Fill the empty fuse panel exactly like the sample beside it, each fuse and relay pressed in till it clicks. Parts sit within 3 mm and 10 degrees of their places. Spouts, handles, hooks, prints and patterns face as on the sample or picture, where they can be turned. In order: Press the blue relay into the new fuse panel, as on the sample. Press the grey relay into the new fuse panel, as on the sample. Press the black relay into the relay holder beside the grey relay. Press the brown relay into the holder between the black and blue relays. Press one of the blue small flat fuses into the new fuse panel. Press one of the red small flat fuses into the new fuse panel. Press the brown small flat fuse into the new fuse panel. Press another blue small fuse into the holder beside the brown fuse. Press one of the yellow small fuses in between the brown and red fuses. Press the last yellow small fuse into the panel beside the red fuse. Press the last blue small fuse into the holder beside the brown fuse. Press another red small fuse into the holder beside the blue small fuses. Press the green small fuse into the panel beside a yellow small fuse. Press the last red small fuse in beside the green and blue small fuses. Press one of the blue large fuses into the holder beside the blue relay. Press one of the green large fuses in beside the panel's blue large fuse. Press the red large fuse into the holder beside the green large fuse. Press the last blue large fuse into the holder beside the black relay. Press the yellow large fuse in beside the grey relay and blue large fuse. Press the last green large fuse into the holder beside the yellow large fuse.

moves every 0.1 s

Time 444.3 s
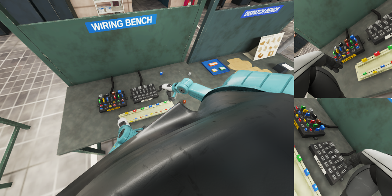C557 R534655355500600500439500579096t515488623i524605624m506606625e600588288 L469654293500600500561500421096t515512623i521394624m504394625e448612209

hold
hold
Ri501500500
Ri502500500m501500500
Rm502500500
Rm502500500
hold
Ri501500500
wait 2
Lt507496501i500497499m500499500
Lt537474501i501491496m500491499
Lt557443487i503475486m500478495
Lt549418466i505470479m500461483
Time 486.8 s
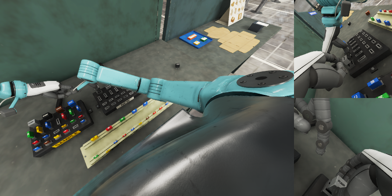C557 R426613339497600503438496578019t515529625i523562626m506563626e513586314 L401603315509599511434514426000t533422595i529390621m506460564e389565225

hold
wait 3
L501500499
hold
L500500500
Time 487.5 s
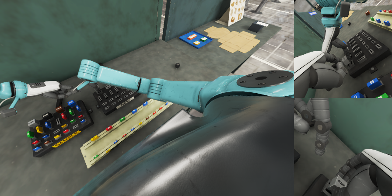C557 R426613339497600503438496578019t515529625i523562626m506563626e513586315 L401603315509599511434514426000t533422595i529390621m506460564e389565225

hold
hold
R501501500501501500500 L507506507
R501502500 L514512515
R500504500 L519515520
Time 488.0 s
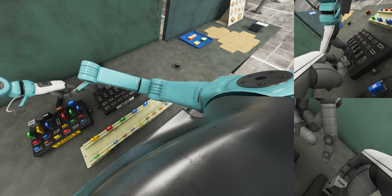C557 R426613339497600504438495579019t515529625i523562626m506563626e513587314 L405607319509599510434514426000t533422595i529390621m506460564e391567228

R500504500 L520515521
R500505499 L518514519
R501507500e503501502 L515512517
L511509513
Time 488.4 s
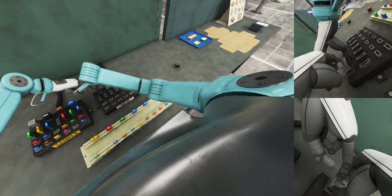C557 R426615339497600504438495579019t515529625i523562626m506562626e514587315 L412612327509599510434514426000t533422595i529390621m506460564e397568236

R501505500 L507506508
L503503504
hold
hold
hold
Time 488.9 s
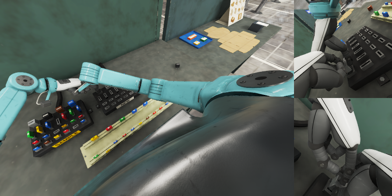C557 R426614339497600504438495579019t515529625i523562626m506562626e514587315 L413613329509599511434514426000t533422595i529390621m506460564e399569238

R501506500t502522493i499489496m500490496 L499505500
R501507500 L499510500
R501508501 L499512499
L498515498
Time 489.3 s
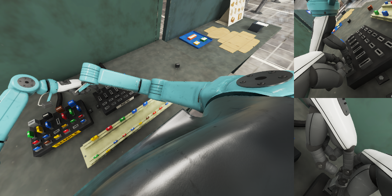C557 R426615339497600504438495579019t515529624i524562625m506562626e514587315 L413615329510599511434515426000t533422595i529388620m506460564e399570238

R500507501 L497516498
R500508500 L497517498e500501500
R500507500 L498515498i500505502
hold
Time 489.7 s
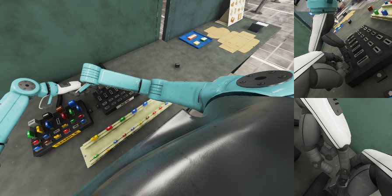C557 R426615340497600504439494579018t515529624i524562625m506562626e514587315 L412617328512598514435518426000t533422595i530382617m506460564e398571237

Li499508504
Li499510505
L500512499i498511505
L499514499i498512505
L498515498i498513506
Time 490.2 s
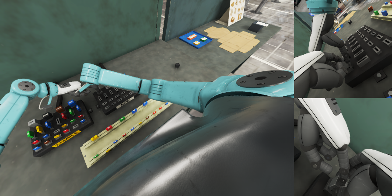C557 R426615340497600504439494579018t515529624i524562625m506562626e514587315 L412617328513598514435519427000t533422595i530382617m506460564e398571236

L498515498i498514506
L498514498i498515506
Li498516506
Li498517507
Rt502517495i499491498m500492497 L499511498i498518507
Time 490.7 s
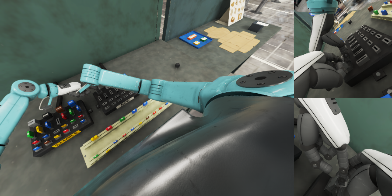C557 R426616339497600504438495579019t515529624i524562626m506563626e514587315 L412618328513598514435519426000t533422595i529383618m506460564e399571236

R501502500t501506499i500497499m500497499 L499504498i498520507
R501500500t500499500i500501500m500501500 L498498497i498523507
R500500500t500499500 L494494494i498523507
R500498500t499498500i499501500m500501500 L488491488
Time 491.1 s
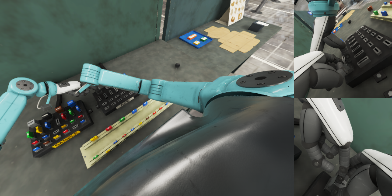C557 R426616339497600504438495579022t516528625i525564626m507565626e514587314 L412616327511599512435516426000t533422595i528393623m506460564e397570235

R501490500t499498500i500502500m500502500 L482488482i498516504
R503483502500501500500t499495499i500506499m500506499 L480483478i500497499
R515482508500502501500t500494500i500508499m500508499 L478479475i501488497
R528486514499504501500t500496500i499506500m500506500 L476477473i502487497
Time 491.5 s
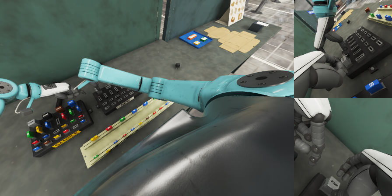C557 R429610340497600504440495580032t515523624i524570625m507570625e516586316 L403609318509599511434514426000t533422595i527401625m506460564e391568227

R540491520498505502500m500502500 L476477473i501491497
R546495523498506502500 L476478473i501494497
R549498525498506502500i500499500e543505511 L479480477
R549500525498506502500e544503510 L484484482
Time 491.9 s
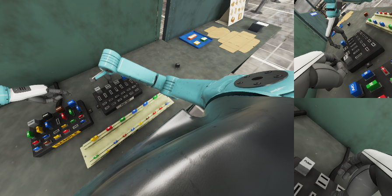C557 R448608350494600502447495584036t515521624i524573626m507572626e531589321 L393599306509599511434514426000t533422595i529391621m506460564e386564217

R550501525498506502500e544502507 L492491490i500499500
R550503525498506502500 L497497497
R549503525499506502500
R549503524499506502500
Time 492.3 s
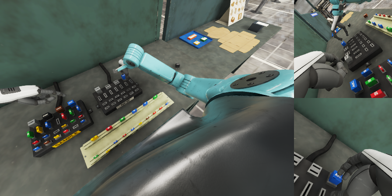C557 R469608361490600500454496589036t515521624i524572626m507572626e551590323 L391597304509599511434514426000t533422595i529390621m506460564e385563215

R549503524499506502500
R549504525498506502500
R549504525498506502500
R549504525499507502500
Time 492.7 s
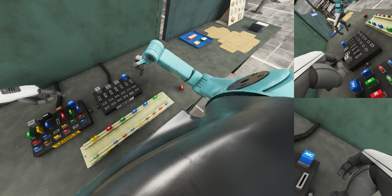C557 R490610371487599499463496593036t515521624i524572626m507572626e569588321 L391597304509599511434514426000t533422595i529390621m506460564e385563215

R549505524499507502500
R550505524499506502500e537484493
R550505524499506502500
R549505525499506502500
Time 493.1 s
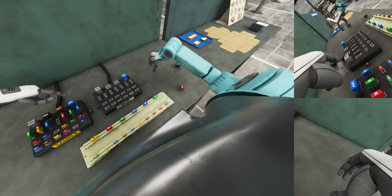C557 R512612382483599498472497596036t515521624i524572626m507572626e585582318 L391597304509599511434514426000t533422595i529390621m506460564e385563215

R549506524499506502500
R549506524499506502500
R549506524500506502500
R549506524500506502500
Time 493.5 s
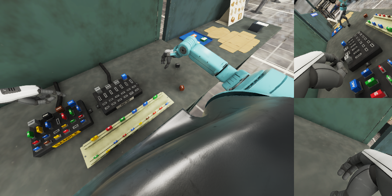C557 R533614393479598499480497598036t515521624i524572626m507572626e595576314 L391597304509599511434514426000t533422595i529390621m506460564e385563215

R549507524499507503500
R548508524499507503500
R545508522500506502500
R540508520500505501500
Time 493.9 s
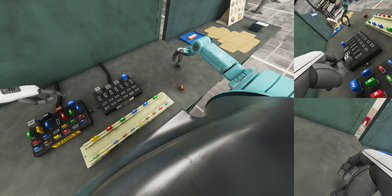C557 R553617403475597500490498599036t515521624i524572626m507572626e598574313 L391597304509599511434514426000t533422595i529390621m506460564e385563215

R529507515500504501500
R518506509
R509504504
hold
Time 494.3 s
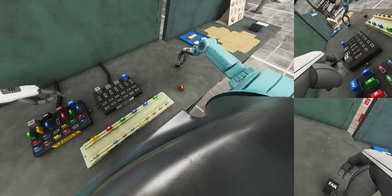C557 R562620407474597500493498600036t515521624i524572626m507572626e598573314 L391597304509599511434514426000t533422595i529390621m506460564e385563215

hold
hold
R495503499500501500500 L508501503498497501500
R492507498 L518501507496494503500
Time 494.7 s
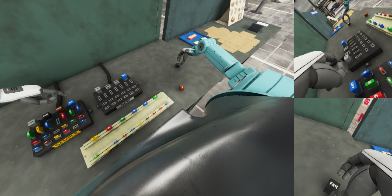C557 R561620407474597501494498600036t515521624i524572626m507572626e597574314 L393597305508599509436512424000t533422595i529390621m506460564e385563215

R493511499 L529501513495491505500e501495507
R495513500t500503500i500496500m500497500 L537502516493489506500
R498511500t500505500i500494500m500494500 L541502518492488505500
R500507500t500505500i500494500 L541502518491487505500
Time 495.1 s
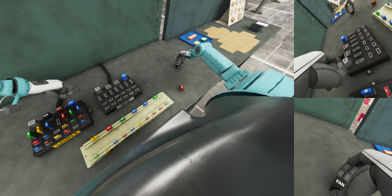C557 R559625407474597501494498600029t515525624i524568626m507568626e595576314 L409599311499600498449498414000t533422595i529390621m506460564e386561221

R500503500t500505500i500494500m500494500 L538502517492488505500
Rt500504500i500494500m500494500 L534501515493489504500
Rt500504500i500494500m500494500 L525501510494492502500
Rt500501499i500498499m500499499 L516501506496495501500
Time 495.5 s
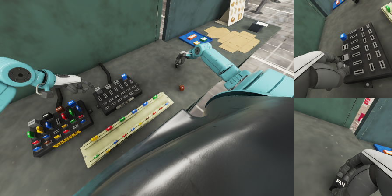C557 R559626407474597501494498600021t515527625i524563626m507563626e595576313 L421599317495599488462487408000t533422595i529390621m506460564e391560233

Rt501509498i499496498m499497498 L507500503499497501500
R499499499t502516495i499494497m499494497 L502500501
R499493499t502520494i499491497m499492497
R496485498500499500500
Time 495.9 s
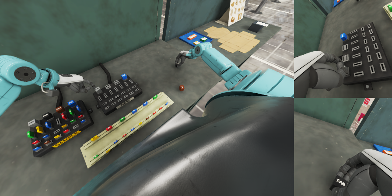C557 R559625407474597501494498600019t515529624i524563625m506563625e596576313 L422599317494599487464486408000t533422595i529390621m506460564e392559235

R483483492500497500500
R470484486500495500500
R460485481500494500500
R455486479500494500500
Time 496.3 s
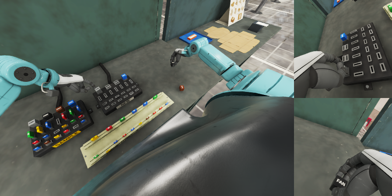C557 R545617400474597499487497599019t515529624i524563625m506563625e597575313 L422599317494599487464486408000t533422595i529390621m506460564e392559235

R452488478500493500500
R452489477500493501500
R452490477500493501500
R452491477500493500500
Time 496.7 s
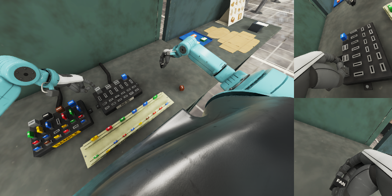C557 R524613390474597497477497597019t515529624i524563625m506563625e593578315 L422599317494599487464486408000t533422595i529390621m506460564e392560235

R452491478500493500500
R451492478500493501500
R451492477500493501500
R452492477500493500500
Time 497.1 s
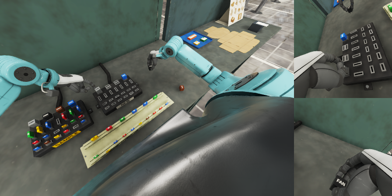C557 R503609380475597494467497594019t515529624i524563625m506563625e583582318 L422599317494599487464486408000t533422595i529390621m506460564e392559235

R452493477500493500500
R452494477500493501500
R452494477500493501500
R451495477500493501500
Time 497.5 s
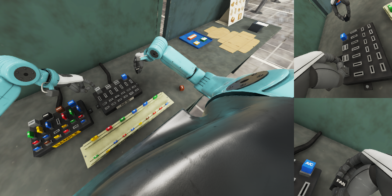C557 R483606370475596492457496590019t515529624i524563625m506563625e569587322 L422599317494599487464486408000t533422595i529390621m506460564e392559235

R451496477500493500500
R451497477500494500500
R451498477500494501500
R452499477500493501500
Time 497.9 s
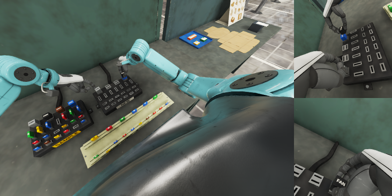C557 R461605360475596490449496586019t515529624i524563625m506563625e552590323 L422599317494599487464486408000t533422595i529390621m506460564e392559235

R452501477500493500500
R452504478500493500500
R457509480501494501500
R465514483501495501500
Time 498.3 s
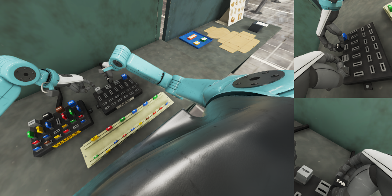C557 R442608350477597488441496581019t515529624i524563625m506563625e536590321 L422599317494599487464486408000t533422595i529390621m506460564e392559235

R479517490500496500500
R492515496
R499509499
R500503500500500501500
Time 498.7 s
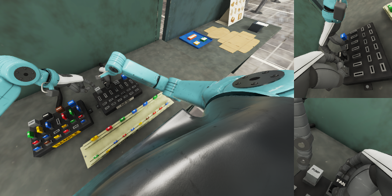C557 R438613348477596487439496579019t515529624i524563625m506563625e532591319 L422599317494599487464486408000t533422595i529390621m506460564e392560235

hold
hold
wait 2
R501501501500501499500 L504506510
L507512520
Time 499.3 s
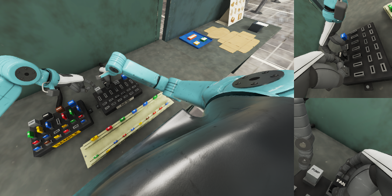C557 R438614349477597487439496579019t515529624i524563625m506563625e532592319 L423600319495599487464486408000t533422595i529390621m506460564e393560236

R500502501501501499500 L510515526
R500503500 L511515527500500500500
R500505499t501517495i498490497 L511514525
R501507499 L509512521
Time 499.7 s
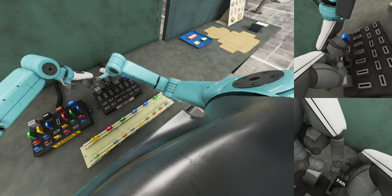C557 R438615349478597488440496580019t515529624i524563625m506563625e532592319 L427606330495599487464486408000t533422595i529390621m506460564e402561246

R501506500 L506509515
L503506510
L501503505
hold
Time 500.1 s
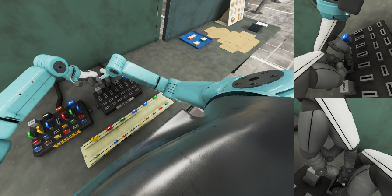C557 R438615349477597489440495580019t515529624i524562625m506563625e532592319 L429609334495599487464486408000t533422595i529390621m506460564e406561250

hold
R501506500t501519494m500491497 L499506500
R501507500t501520494i498489497 L499511500
L499514499
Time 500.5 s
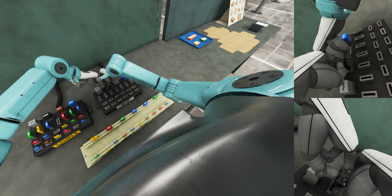C557 R438615349477597489440495580019t515529624i524563625m506563625e532592319 L429610335495599488464487408000t533422595i529391621m506460564e406562249

R501508501m500490496 L499519498
R500507500 L498520496e500505498
L498521495e500504499
R500504500e502499503
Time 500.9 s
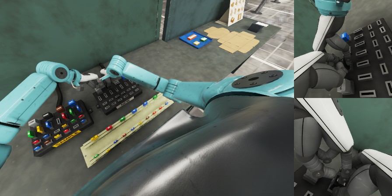C557 R438617349477597489440495580019t515530624i524563626m507564626e532593319 L429613335497600492463491407000t533422595i529387620m506460564e404564248

hold
L500517498i499504502
Li499504502
Rt501514496i498490497m499492497 L500515498i499505502
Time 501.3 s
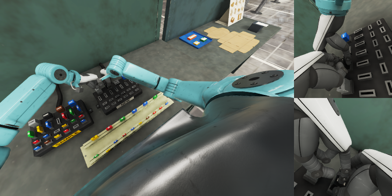C557 R438617349477597489440495580019t515530624i524563626m507564626e533592320 L429613335498600493463493407000t533422595i529387620m506460564e404565247

R501502501t500505499i499497499m500497499 L500506498i499506503
R501500501t500499500i500501500m500501500 L500497497i499507503
Rt500499500i500501500m500501500 L498492493i499508503
R501498500t500499500i500502500m500502500 L496489488
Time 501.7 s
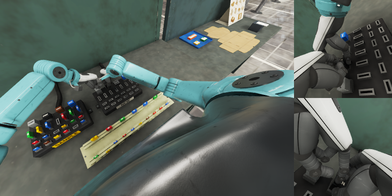C557 R439616348478597488440496580022t515528624i524565626m508565626e533592319 L429612333496599490464489408000t533422595i529389621m506460564e403563246

R500490500t499498500i500502500m500502500 L492485480
R502483501500499500500t499494500i500506500m500506500 L489482473i501498499
R512483501500496500500t500493500i500507499m499507499 L487479468i501496499
R526489501499493500500t500496500i500505499m499505499 L487478466
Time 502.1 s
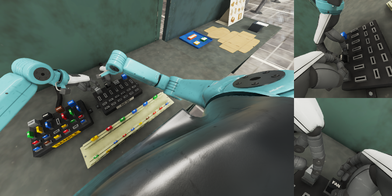C557 R441611349478597488438496578033t515523624i524571626m507571626e534590321 L424604321494599488464487408000t533422595i529392622m506460564e395561238

R541495502499490500500i500502500m499501500 L487477466
R551500503500487500500 L487478467
R555502503500486500500 L488480471
R556503503499486500500 L491484478
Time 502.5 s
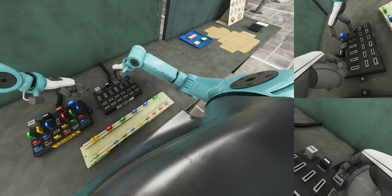C557 R461610350480597484425496566036t515522624i524573626m506572626e555589323 L418594307494599488464487408000t533422595i529390622m506460564e387558226

R556504503499486499500 L495491488
R556506503499485499500 L498497496
R556506503499485500500
R556506503499486500500
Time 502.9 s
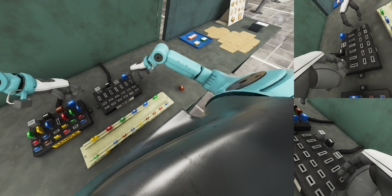C557 R486612351485597480413496548036t515522624i524573626m506572626e579581322 L417592304495599487464486408000t533422595i529390622m506460564e386557223

R555506503499486500500
R555506503499486499500
R555506503500486499500
R555506503500485500500
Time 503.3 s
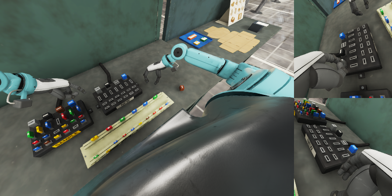C557 R510614352490597477405497530036t515522624i524573626m506572626e597569317 L417592304495599487464486408000t533422595i529390622m506460564e386557223

R555506502499485500500e522482487
R555506502499486499500 Le499496500
R555507502499486499500
R555507502500485499500
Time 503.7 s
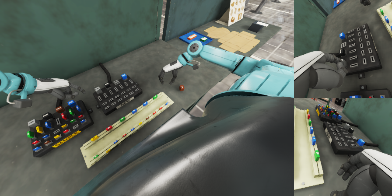C557 R531616353494597475401497512036t515522624i524573626m506572626e605562312 L417592304495599487464486408000t533422595i529390622m506460564e385556223

R552507502500486499500
R546506501499488499500
R535505500499491499500
R523504500499494499500
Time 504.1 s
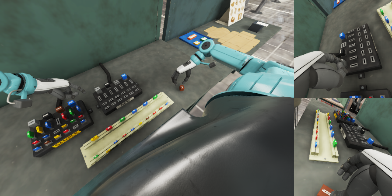C557 R553619354499597474400497492036t515522624i524573626m506572626e607562309 L417592304495599487464486408000t533422595i529390622m506460564e385556223

R511502500
R503501500
R500501500500499499500
hold
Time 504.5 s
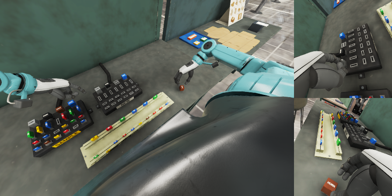C557 R556620354500597474401497489036t515522624i524573626m506572626e607562310 L417592304495599487464486408000t533422595i529390622m506460564e385556223

R500500499500500500500
hold
hold
R501504496500501500500 L506502508
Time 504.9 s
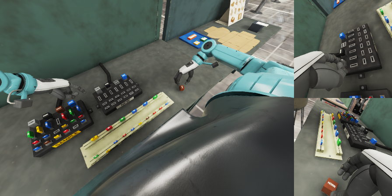C557 R556620354500597474401497489036t515522624i524573626m506572626e607562310 L417592304495599487464486408000t533422595i529390622m506460564e385556223

R502508491500502500500 L513505517
R502512492 L521508527
R501513495t500503500i500496499m500496499 L527511535
R500511498t500505500i500494499m500494499 L528511537
